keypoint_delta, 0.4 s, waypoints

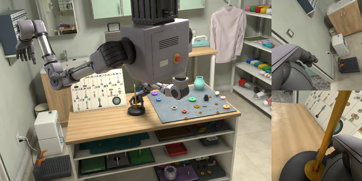R -62 863 1629, -18 93 -33, -83 4 56, 23, tips 15 20 109, 23 72 109, 5 44 66, -12 42 58, -28 39 53. L -629 366 1350, 0 100 0, 63 0 -77, 96, tips 15 12 123, 26 -105 124, 5 -106 125, -16 -106 122, -40 -102 103. Base. Camera 901, -3 41 91, 100 8 0

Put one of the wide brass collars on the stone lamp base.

R500505500504500498496500502t500499500i500501500m500500501r500499502l500499500 L500500500 B500500500
